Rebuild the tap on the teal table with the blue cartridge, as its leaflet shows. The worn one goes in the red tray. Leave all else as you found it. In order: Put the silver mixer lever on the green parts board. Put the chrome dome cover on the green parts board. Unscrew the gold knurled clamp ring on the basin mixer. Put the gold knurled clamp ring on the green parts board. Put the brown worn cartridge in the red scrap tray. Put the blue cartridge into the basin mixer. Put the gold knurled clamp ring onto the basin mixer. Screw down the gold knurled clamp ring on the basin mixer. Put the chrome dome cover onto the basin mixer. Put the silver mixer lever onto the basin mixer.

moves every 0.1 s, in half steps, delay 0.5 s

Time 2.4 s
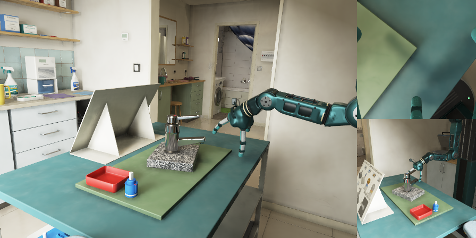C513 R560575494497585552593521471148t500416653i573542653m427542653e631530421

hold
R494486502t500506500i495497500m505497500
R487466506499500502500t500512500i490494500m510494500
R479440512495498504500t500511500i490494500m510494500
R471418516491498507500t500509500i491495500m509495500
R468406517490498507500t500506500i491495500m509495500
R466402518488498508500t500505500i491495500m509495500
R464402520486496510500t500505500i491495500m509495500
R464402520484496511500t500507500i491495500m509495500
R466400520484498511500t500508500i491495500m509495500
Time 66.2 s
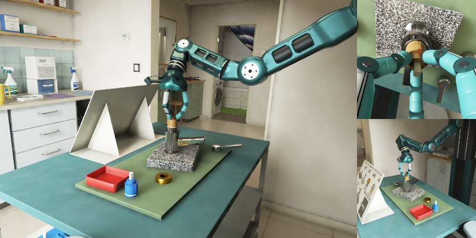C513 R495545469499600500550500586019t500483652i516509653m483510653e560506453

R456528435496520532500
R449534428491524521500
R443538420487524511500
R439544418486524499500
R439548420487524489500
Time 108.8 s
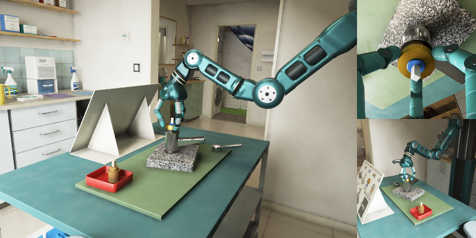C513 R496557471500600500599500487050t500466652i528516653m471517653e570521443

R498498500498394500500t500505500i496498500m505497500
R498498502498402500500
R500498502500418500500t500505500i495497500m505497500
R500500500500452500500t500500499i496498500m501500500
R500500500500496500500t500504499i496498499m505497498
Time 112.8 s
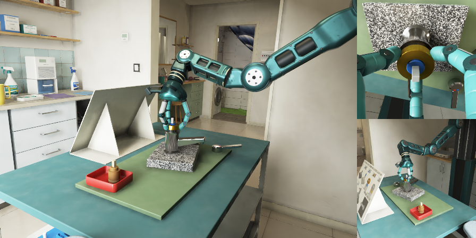C513 R496557471500600500578499562045t500469652i526515652m473516652e567516449

R500500500500462498500t500497500i501501500m498501500
R502502500500414498500t500496500i503501500m497502500
R502502500500392498500t500498500
R500502500500390500500t500499500i503502500
R498498500498390500500t500499500
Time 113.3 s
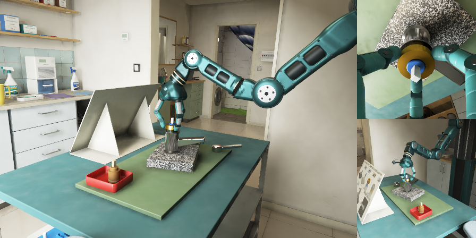C513 R496557471499600500599501486049t500468652i528516653m471517653e570522442

R500498500498388500500t500502500i497498499m503498499
R500498500498396500500t500505500i495497499m505497499
R500500502500406500500i495497500m505497500
R498500500500428500500t500505500i496498500m504498500
R500500500500464498500t500500499i496498500m499500500
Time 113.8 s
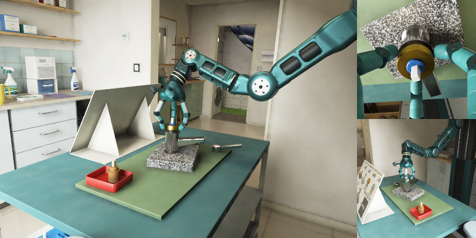C513 R496557471500600501584499554056t500464652i531518653m468518653e567516449

R500498500500506500500t500502499i497498499m503498499
R500500500500550500500t500507498i490495497m510494497
R502500500500580500500t500513496i485492493m517490493
R502500500500598500500t500514496i484491493m518490493
R502500500500608502500i484491493
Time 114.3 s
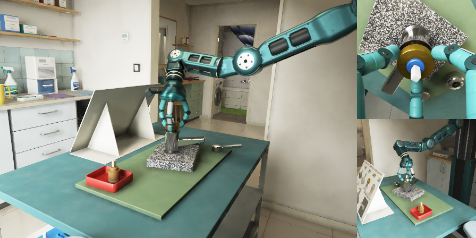C513 R496557471500600501508499600048t500468653i527516653m472516653e555495456

R500500498500610502500
R500500498500610502500t500511497i487493495m513492495
R500500498500612500500t500504499i495497499m505497499
R500500498500606500500t500499500i501500500m499500500
R498500498502570502500t500499500
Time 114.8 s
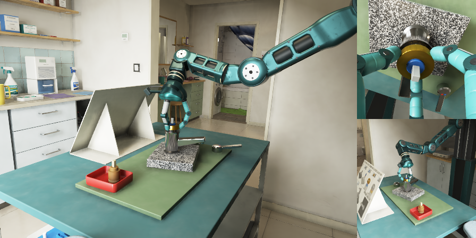C513 R496557471501600501564499577045t500468652i526515652m473516652e565513451

R498500500502522500500t500498500i501501500m499501500
R500500500500462498500t500497500i501501500m498501500
R502502500500414498500t500496500i502501500m497502500
R500500502500392500500t500498500
R500500502500388500500t500499500i503502500
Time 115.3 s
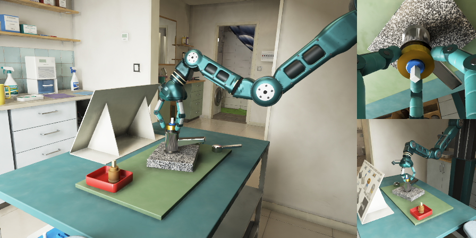C513 R496557471500600500600500496047t500468652i527515653m472516653e570521444

R498500500500388500500
R500500500498390500500t500502500i497498500m502499500
R500498500498398500500t500505500i495497500m505497500
R498498500500406500500t500505500
R498498500500426500500t500505500i495497500m505497500
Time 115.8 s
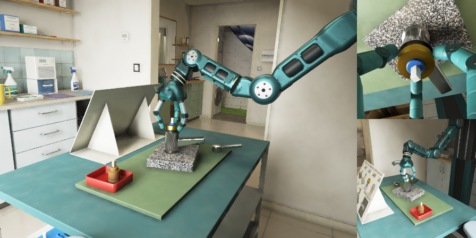C513 R496557471500600501593499536054t500464653i530517653m469518653e568518447

R500498500500462498500t500500499i495497500m501500500
R502500500500508498500t500503499i497498499m503498499
R502500500500552500500t500508497i491495496m510494496
R502500500500580502500t500513496i485491493m516490493
R502500500500596502500t500515495i483490492m518489492
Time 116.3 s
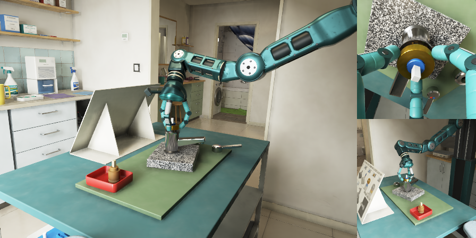C513 R496558471500600501523499597048t500467653i527516653m471517653e557501455

R502500500500606500500
R502498498500610500500m517490493
R500498498500612502500t500511497i487492495m514492495
R500500498500612502500t500504499i495497498m505497498
R500498498502606502500t500499500i501500500m499500500
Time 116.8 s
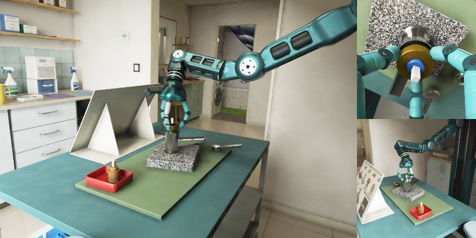C513 R496558471500600501547499588045t500468652i525515652m473516652e562509453

R498498498502570500500t500499500
R498498498502528500500t500498500i501501500m499501500
R498500500t500498500i501501500m498501500
Rt500496500i502501500m497502500
Rt500498500
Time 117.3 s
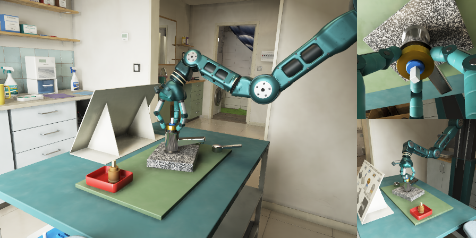C513 R496558471500600500600500506046t500468652i526515652m472516652e570521443

Rm499501500
R500500500500494500500i503502500
R502500500500458498500t500499500
R502500500500416498500
R500500502500394500500
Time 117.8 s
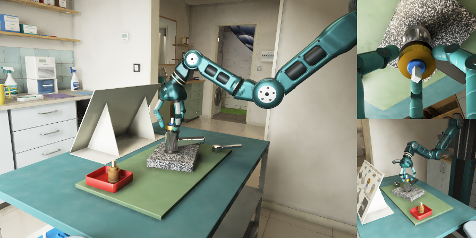C513 R496557471500600500599500484052t500465652i529517653m470518652e570522442

R500500502498390500500
R498500500498388500500
R498500500498388500500t500502500i497498500m502499500
R500498500500398500500t500505500i495497500m504497500
R500498502500406500500
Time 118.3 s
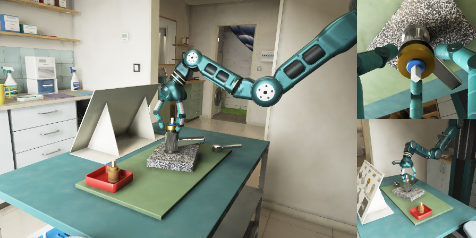C513 R496557470501600501597499526057t500463652i532518653m468518653e568518447

R500498500500426500500t500505500i495497500m504497500
R500498498498462500500t500501500i495497500m504497500
R500500500500508500500i498499500m501499500
R500500502500552500500t500505498i493496497m507496497
R500500500500580500500t500511496i487492494m513492494
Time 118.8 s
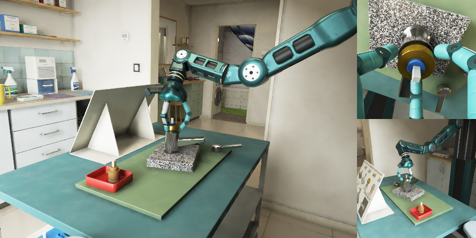C513 R496558471500600501531499595051t500466652i529517653m471517653e557501455

R500500498500596500500t500515495i483490492m518490492
R500500498500606500500m517490493
R500500498500612502500
R500500498500612502500t500511497i487493495m514492495
R500500498500612502500t500504499i495497499m505497499
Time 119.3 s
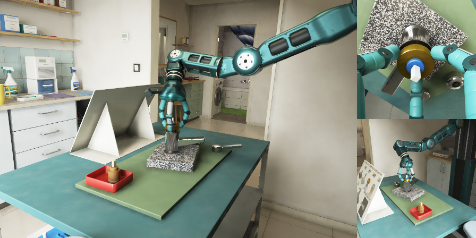C513 R496557471500600501523499597047t500467653i526515653m472516653e557501455

R498500498500606502500t500499500i501500500m499500500
R498498498502568500500t500499500
R498500500502522500500t500498500i501501500m499501500
R500502500502464498500t500497500i501501500m499501500
R500502500500416498500t500496500i502501500m497502500
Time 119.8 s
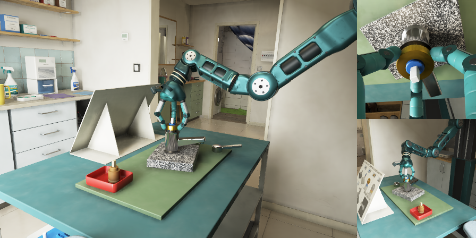C513 R496558471500600500594500535044t500468652i525515652m473516652e568518447

R500500502500392498500t500498500i502501499
R500500502500388500500
R500500500498388500500i503502500
R500500500498390500500t500502500i498499500m503499500
R498498500498396500500t500505500i496498500m505497500
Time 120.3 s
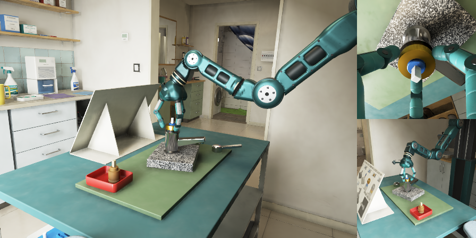C513 R496558471500600501600500496050t500466652i528516653m471517653e570522443

R498498502500406500500
R500498500500428500500t500505500i496498500m505497500
R502498498500462500500t500499500i496498500m501500500
R500500500500506498500t500501500i499500500m502499499
R500500500500550500500t500506498i493496497m508495497
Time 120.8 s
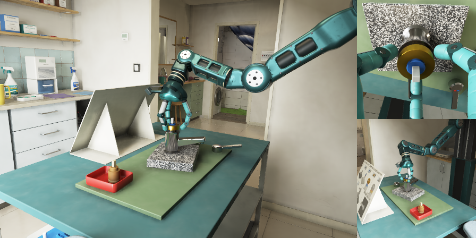C513 R496558471500600501555499583055t500464652i531518652m468518653e562509453

R500500500500580500500t500512496i487493494m515492494
R502500500500598500500t500515495i484491493m519489492
R502500500500608502500
R502498498500612502500
R500498498500612502500t500511497i488493496m514492495
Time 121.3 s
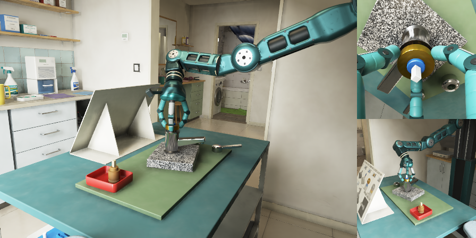C513 R495557471500600501516499599048t500467653i527515653m471517653e557500455

R500498498500610500500t500504499i495497499m505497499
R500498498502606500500t500499500i501500500m499500500
R498500498502570502500t500499500
R498500498502522502500t500498500i501501500m499501500
R500500500500462498500t500497500i501501500m498501500
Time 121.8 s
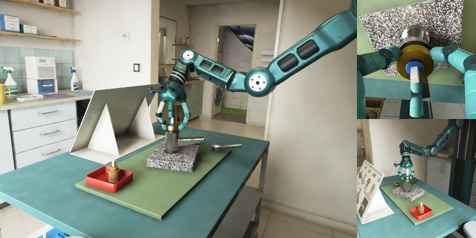C513 R496558471500600500584499554045t500468652i525515652m473516652e567516449

R500500500500416498500t500496500i502501500m497502500
R500500502500394500500t500498500i502501499
R500502502500388500500
R500500500500388500500i502501500
R500498500500388500500t500502500i499499501m503498500
